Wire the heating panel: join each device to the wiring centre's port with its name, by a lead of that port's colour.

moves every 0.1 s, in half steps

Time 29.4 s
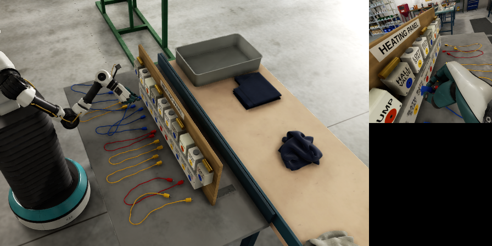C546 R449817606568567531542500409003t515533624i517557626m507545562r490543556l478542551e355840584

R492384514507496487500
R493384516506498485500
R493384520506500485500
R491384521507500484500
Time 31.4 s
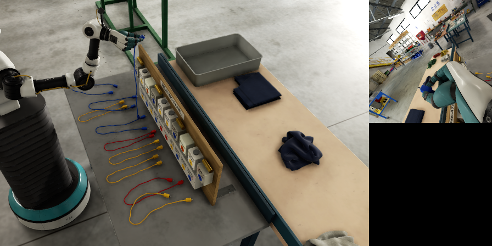C546 R460718597587525542543500410003t518533624i517557626m507545562r490543556l478542551e382782600

R542444411503500494500
R542444411502500492500
R538448415502500492500
R531454428503500494500
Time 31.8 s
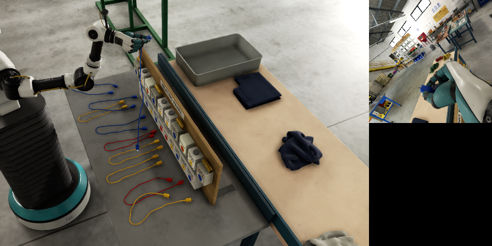C546 R469708579588520543544500410003t518533624i517558626m507545562r490543556l478542551e385773588

R524462444t501521492
R516472459501502497500
R506482478
R501490493501500497500
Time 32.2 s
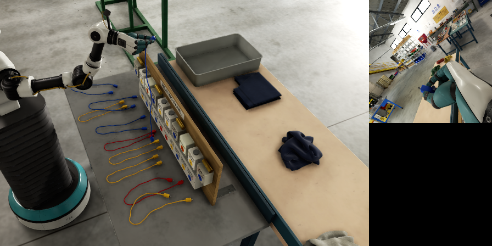C546 R473702570589518543543500410003t517533624i517558626m507545562r490543556l478542551e386766584

hold
hold
hold
hold
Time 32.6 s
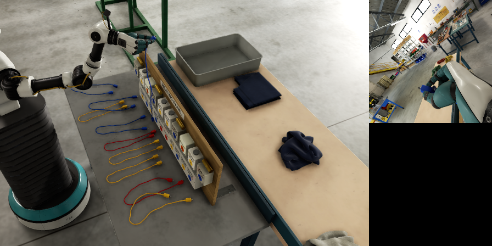C546 R474702570589517543544500410003t517533624i517558626m507545562r490543556l478542551e386766583

R494496501
hold
R494496501
hold
